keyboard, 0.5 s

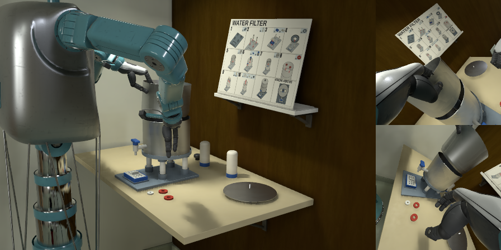R -55 424 1422, 0 100 0, 12 0 99, 56, tips 15 11 124, 24 82 125, 6 82 125. L -165 270 1655, 26 96 1, -93 26 -25, 0, tips 24 -59 112, 21 -74 127, 3 -58 127. Base. Camera 618, 0 23 97, 100 -1 0

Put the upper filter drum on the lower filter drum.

R> x1 L> d1 f18 i1 l2
